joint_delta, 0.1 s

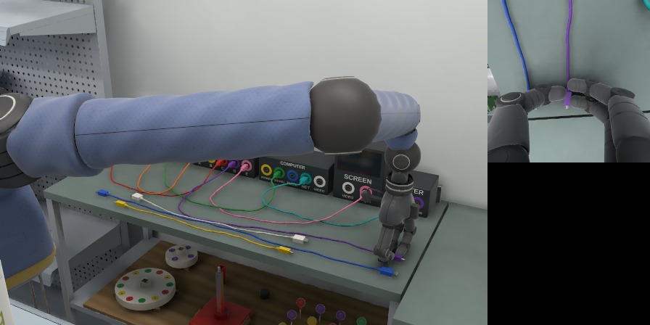R joints 112 63 -130 88 -69 11 109, 745 -642 4, 0 1 -100, 100 7 1, 2, tips 0 -15 159, 15 7 160, -15 12 160. Torso joints 676. Base. Camera -396 -1181 824, 68 60 -42, 65 -76 -2

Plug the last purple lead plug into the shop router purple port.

R506502503503492501500498t500522484i500482488m500481488 B500500500
